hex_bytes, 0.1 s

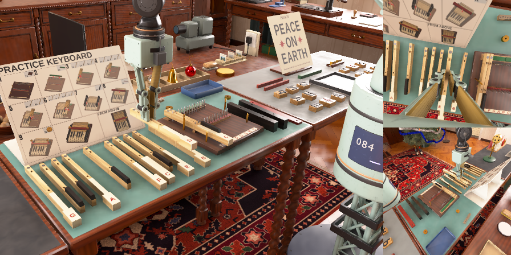R -117 505 1083, -2 100 -1, 73 2 69, 11. Base. Camera 624, 2 45 89, 100 -3 0

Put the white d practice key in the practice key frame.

80391E7E58067FD7E0FFF800800800
